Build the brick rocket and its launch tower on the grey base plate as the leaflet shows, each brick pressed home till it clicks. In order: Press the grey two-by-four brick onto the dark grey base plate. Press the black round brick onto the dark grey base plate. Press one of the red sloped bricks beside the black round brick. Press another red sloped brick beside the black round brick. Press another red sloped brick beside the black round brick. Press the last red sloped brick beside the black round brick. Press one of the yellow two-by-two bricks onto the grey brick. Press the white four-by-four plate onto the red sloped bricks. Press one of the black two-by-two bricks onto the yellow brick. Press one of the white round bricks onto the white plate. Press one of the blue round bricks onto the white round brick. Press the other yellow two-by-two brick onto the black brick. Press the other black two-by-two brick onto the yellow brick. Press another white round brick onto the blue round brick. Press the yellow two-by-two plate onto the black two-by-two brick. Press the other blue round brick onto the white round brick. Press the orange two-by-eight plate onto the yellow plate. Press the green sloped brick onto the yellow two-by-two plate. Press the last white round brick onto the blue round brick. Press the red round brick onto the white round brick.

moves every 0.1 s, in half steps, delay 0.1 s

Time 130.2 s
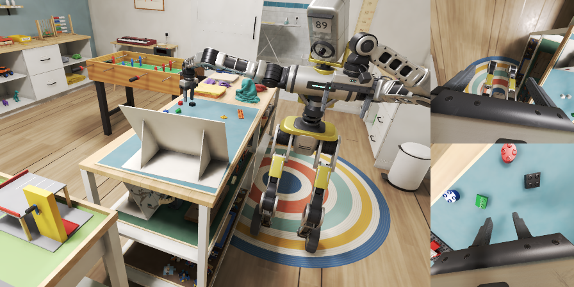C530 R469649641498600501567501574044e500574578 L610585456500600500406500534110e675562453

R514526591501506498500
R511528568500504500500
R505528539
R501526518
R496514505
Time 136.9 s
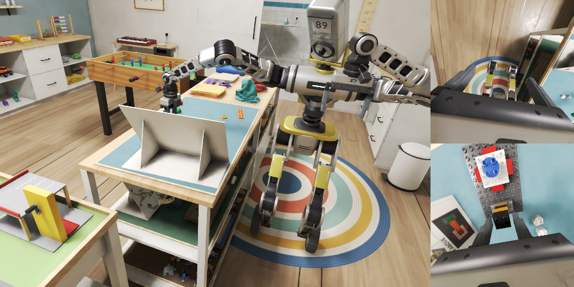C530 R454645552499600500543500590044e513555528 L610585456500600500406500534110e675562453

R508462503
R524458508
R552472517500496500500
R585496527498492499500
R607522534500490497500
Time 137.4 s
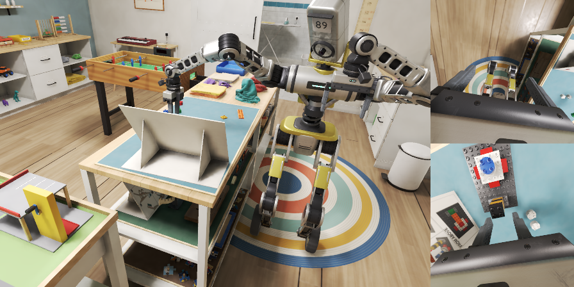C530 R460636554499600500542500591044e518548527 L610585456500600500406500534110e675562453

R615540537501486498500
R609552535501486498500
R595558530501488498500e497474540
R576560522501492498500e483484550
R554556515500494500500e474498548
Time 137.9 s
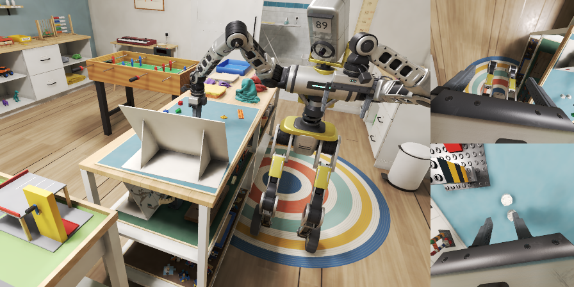C530 R485645562500600500533500594044e524538531 L610585456500600500406500534110e675562453

R533548510
R514536505
R503522502
hold
hold
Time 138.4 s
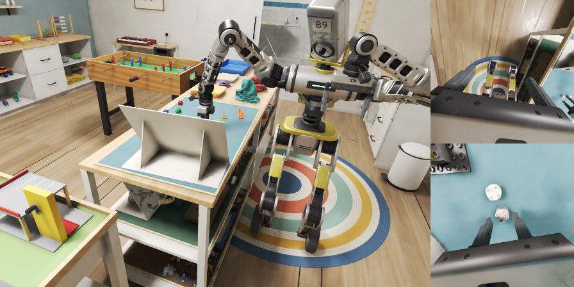C530 R496658565500600500529500596044e518539541 L610585456500600500406500534110e675562453

hold
R500500500
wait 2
R500512500
R502524501
R502530501
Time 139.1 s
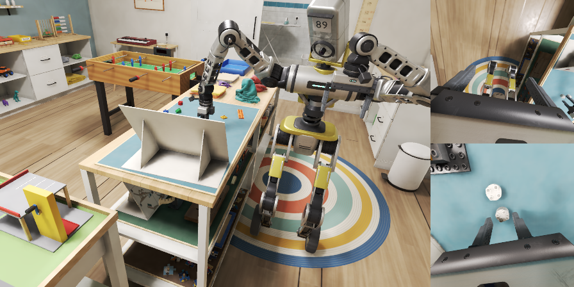C530 R496659565500600500529500596044e517539541 L610585456500600500406500534110e675562453

R498528499498500499500
R498522499
R500514500500500500460
R500506500500500500460
R500500500500500500461
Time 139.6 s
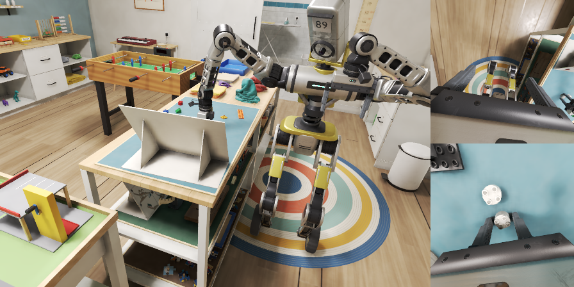C530 R496666565500600500529500596039e513543545 L610585456500600500406500534110e675562453

hold
R500496500
R497482500
R493460500500502500500
R473432500500506500500
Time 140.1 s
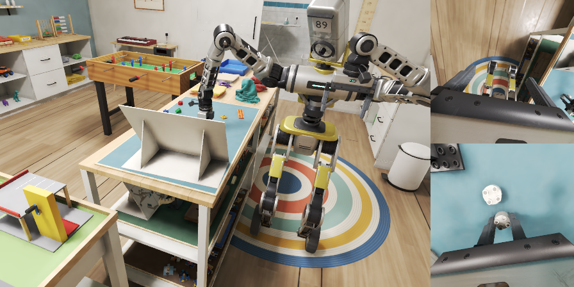C530 R495664565500600500529500596030e513542544 L610585456500600500406500534110e675562453

R448410499500512500500
R427402497500518500500
R411404495500522500500
R394422495501524498500
R378446496501526498500
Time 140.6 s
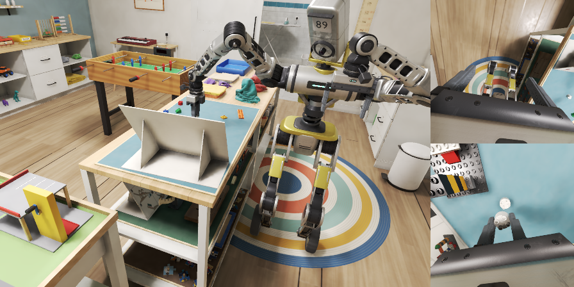C530 R481642564500600500541500591030e523539530 L610585456500600500406500534110e675562453

R368478496500526500500
R365500496499524502500
R375516496499522502500
R388524496499518502500
R411532495500512503500
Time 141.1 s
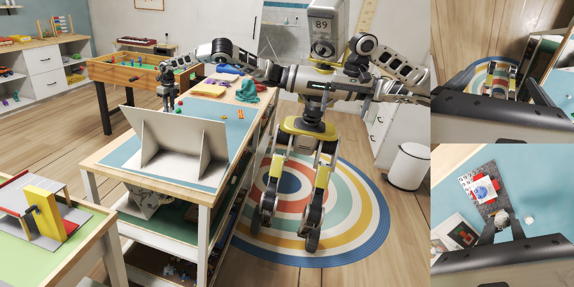C530 R450635563501600501558499581031e509556535 L610585456500600500406500534110e675562453

R434538498500508503500
R463536499
R484530501498502503500
R494518501
R499508502
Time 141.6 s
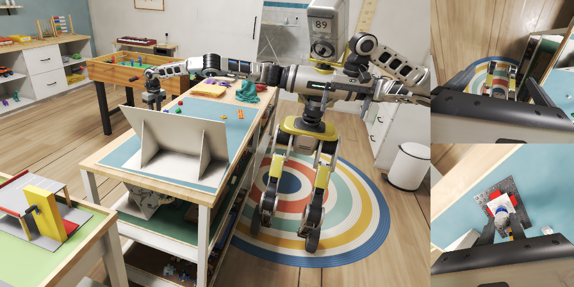C530 R433644562500600501565499576031e501572545 L610585456500600500406500534110e675562453

hold
hold
hold
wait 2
R498506499
R500512497
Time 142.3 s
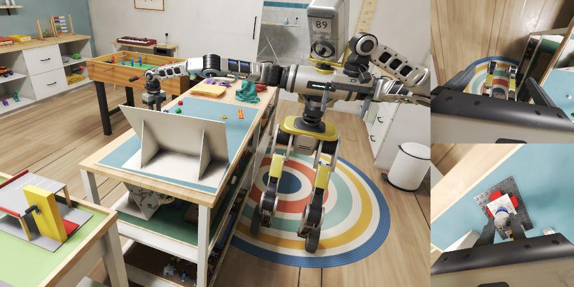C530 R433645563499600500565500576031e501572545 L610585456500600500406500534110e675562453

R500514500
R500512500
R500516500
R500522500
R500522500
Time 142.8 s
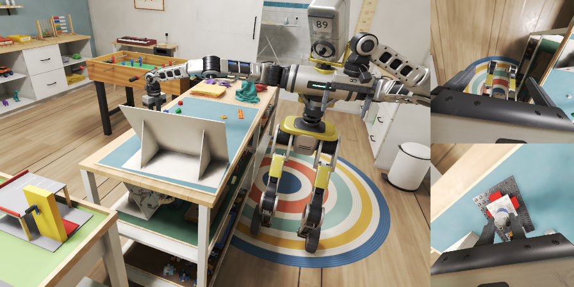C530 R433648562499600501565500576031e500574545 L611585456500600500406500534110e675562453

R500516500500502497500
R500510500
R500504500
hold
R500502500
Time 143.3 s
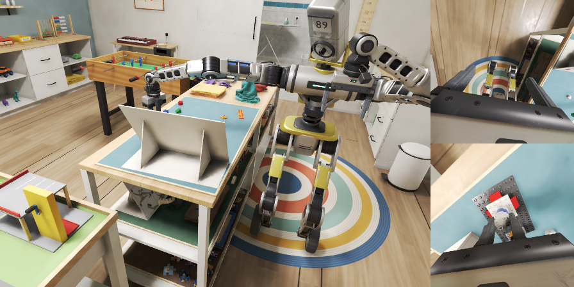C530 R433648562500600501566499575031e500575546 L610585456500600500406500534110e675562453

hold
hold
R500502500500500500515
R500502500500500500513
hold
hold
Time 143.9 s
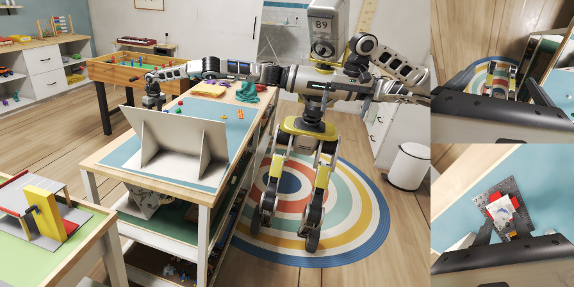C530 R433648562500600501566499575044e500575545 L610585456500600500406500534110e675562453

R500490500
R500472500
R511460506
R533460520500502500500
R559470537500504500500
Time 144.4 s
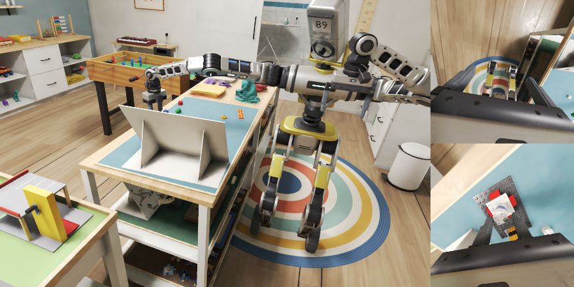C530 R434642563500600501566500575044e501571544 L610585456500600500406500534110e675562453

R583484553500506500500e532426474
R600496563500506500500
R608504569500508500500
R611508572501510498500
R611512572501510498500
